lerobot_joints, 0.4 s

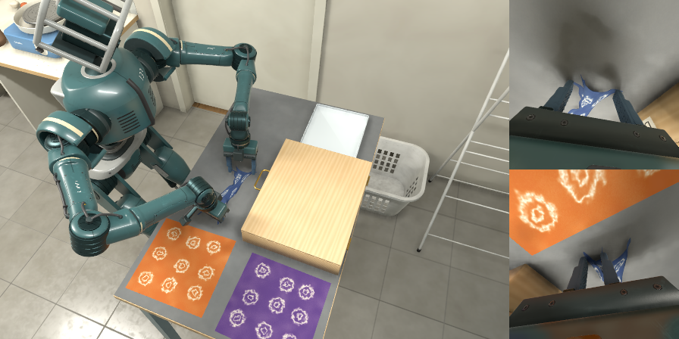R joints 93 44 -111 109 -90 61 -15, 421 -139 14, 2 19 -98, -98 19 1, 25. L joints 74 33 -88 106 -104 77 -4, 421 67 14, 5 -17 -98, 98 22 1, 73. Torso joints 351. Base. Camera 827 -661 1091, -27 55 -79, 92 38 -5
{"right_j1.pos": 93.4, "right_j2.pos": 43.9, "right_j3.pos": -111.3, "right_j4.pos": 109.4, "right_j5.pos": -89.9, "right_j6.pos": 60.8, "right_j7.pos": -14.9, "right_grip.pos": 23, "left_j1.pos": 74.4, "left_j2.pos": 33.3, "left_j3.pos": -87.9, "left_j4.pos": 106.4, "left_j5.pos": -103.6, "left_j6.pos": 77.4, "left_j7.pos": -4.2, "left_grip.pos": 67, "t1.pos": 351.2, "forward.pos": 0.0, "left.pos": 0.0, "turn_left.pos": 0.0}

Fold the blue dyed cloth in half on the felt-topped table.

{"right_j1.pos": 91.5, "right_j2.pos": 43.0, "right_j3.pos": -111.9, "right_j4.pos": 107.1, "right_j5.pos": -90.0, "right_j6.pos": 59.5, "right_j7.pos": -16.3, "right_grip.pos": 26, "left_j1.pos": 72.7, "left_j2.pos": 32.8, "left_j3.pos": -89.3, "left_j4.pos": 104.7, "left_j5.pos": -104.9, "left_j6.pos": 75.9, "left_j7.pos": -5.0, "left_grip.pos": 67, "t1.pos": 348.5, "forward.pos": 0.0, "left.pos": 0.0, "turn_left.pos": 0.0}
